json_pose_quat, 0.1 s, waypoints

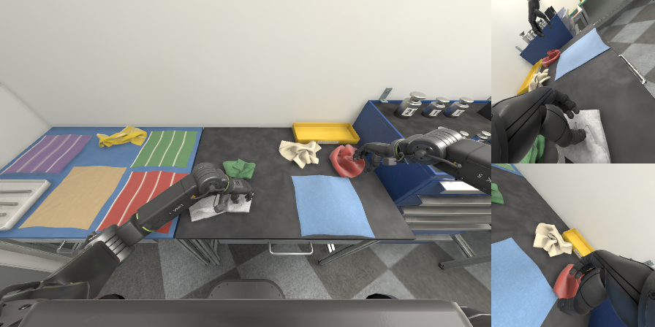R 496 -409 953, 0 0 -100, 98 18 0, 44, tips 13 11 104, 18 67 105, 3 68 105, -11 68 102, -23 70 92. L 414 12 846, 0 0 -100, -38 92 0, 26, tips 12 -20 104, 20 -59 106, 5 -59 105, -8 -34 55, -18 -33 50. Base. Head 0 50. Camera 130 -2 1396, 64 0 -77, 0 -100 0
{"right": {"position": [0.496, -0.409, 0.953], "rotation": [0.000, -0.641, -0.767, -0.001], "gripper": 0.044, "thumb": [0.013, 0.011, 0.104], "index": [0.018, 0.067, 0.105], "middle": [0.003, 0.068, 0.105], "ring": [-0.011, 0.068, 0.102], "little": [-0.023, 0.070, 0.092]}, "left": {"position": [0.414, 0.012, 0.846], "rotation": [0.000, 0.196, -0.981, -0.001], "gripper": 0.026, "thumb": [0.012, -0.020, 0.104], "index": [0.020, -0.059, 0.106], "middle": [0.005, -0.059, 0.105], "ring": [-0.008, -0.034, 0.055], "little": [-0.018, -0.033, 0.050]}, "base": [0.000, 0.000, 0.000], "head": [-0.001, 0.874]}

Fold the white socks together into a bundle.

{"right": {"position": [0.497, -0.409, 0.952], "rotation": [-0.003, -0.640, -0.768, -0.001], "gripper": 0.045, "index": [0.018, 0.068, 0.105], "ring": [-0.011, 0.069, 0.102], "little": [-0.023, 0.071, 0.092]}, "left": {"position": [0.411, 0.013, 0.875], "rotation": [0.000, 0.170, -0.985, -0.001], "thumb": [0.012, -0.019, 0.105], "middle": [0.006, -0.059, 0.105], "ring": [-0.008, -0.033, 0.056], "little": [-0.017, -0.033, 0.050]}, "head": [0.001, 0.874]}
